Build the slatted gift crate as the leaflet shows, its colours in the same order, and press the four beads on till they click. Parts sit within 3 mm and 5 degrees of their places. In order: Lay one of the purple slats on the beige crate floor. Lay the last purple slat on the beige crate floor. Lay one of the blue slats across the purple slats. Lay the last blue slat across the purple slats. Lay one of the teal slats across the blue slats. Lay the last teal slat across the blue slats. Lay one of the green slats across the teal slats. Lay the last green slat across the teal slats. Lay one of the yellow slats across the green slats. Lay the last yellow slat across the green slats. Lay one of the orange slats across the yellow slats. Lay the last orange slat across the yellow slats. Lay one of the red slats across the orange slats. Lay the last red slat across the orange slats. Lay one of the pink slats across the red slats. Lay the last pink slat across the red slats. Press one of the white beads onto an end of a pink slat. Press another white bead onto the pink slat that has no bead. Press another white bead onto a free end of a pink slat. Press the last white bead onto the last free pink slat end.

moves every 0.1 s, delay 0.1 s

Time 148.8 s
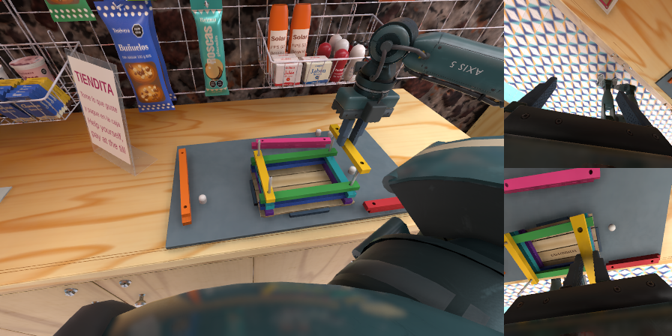C546 R553583353495600499598505516019e612534303 L355536255500600499583501555110e386492188 E466546

R500527500
R500525500
R500519500
R500512501
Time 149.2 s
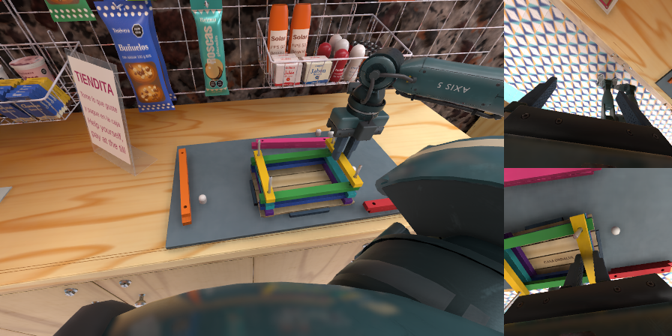C546 R553594353495600499599505516019e612534303 L355536255500600499583501555110e386492188 E466546

R500506500
hold
hold
hold
R500499500500500500514
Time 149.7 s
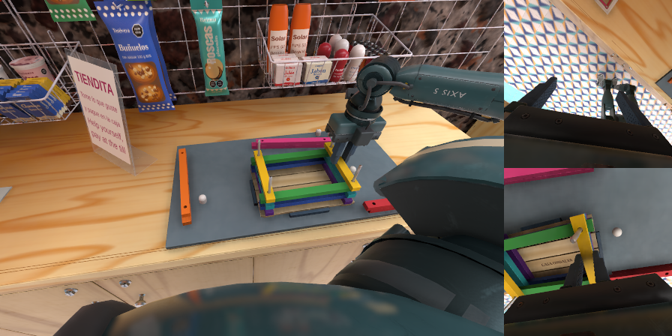C546 R553597353495600499599505516019e612534303 L355536255500600499583501555110e386492188 E466546

R500500500500500500509
R500500500
hold
R499494500500500500506
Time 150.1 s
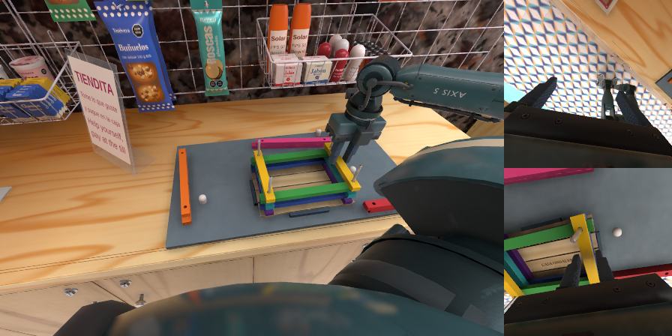C546 R553597353495600499599505516028e612534303 L355536255500600499583501555110e386492188 E466546

R499484500
R491474500
R476468501
R458471502499499500500
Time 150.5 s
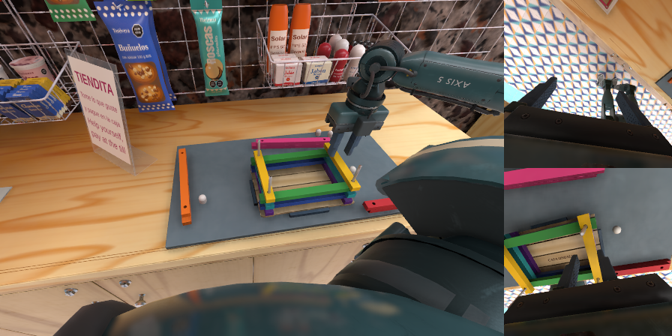C546 R550588353495600499599506516034e611534304 L355536255500600499583501555110e386492188 E466546

R443481502500498499500
R433489502500498499500e457507553
R430491502500498499500e450504551
R430493502e444500547
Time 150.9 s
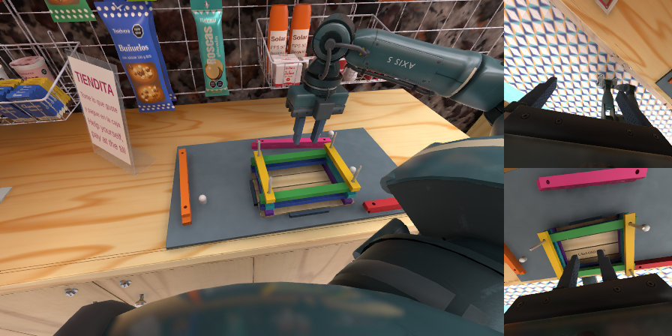C546 R525581354496600499598504519034e598537322 L355536255500600499583501555110e386492187 E466546

R430496502500499499500
R430499502500498499500
R430504502
R431510502501498500500
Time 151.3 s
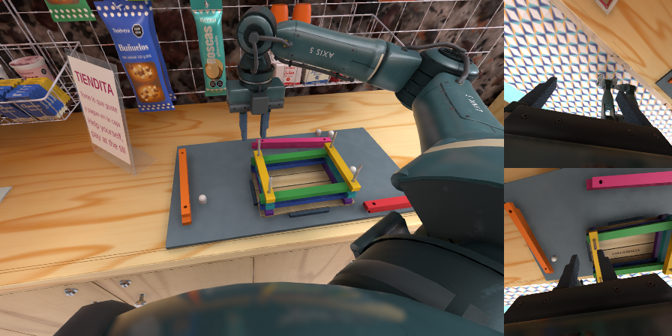C546 R494579355498600499598502521034e572537340 L356536255500600499583501555110e386492187 E466546

R431515502501498500500
R432518502500498500500
R434518503500498500500
R444516502501498500500
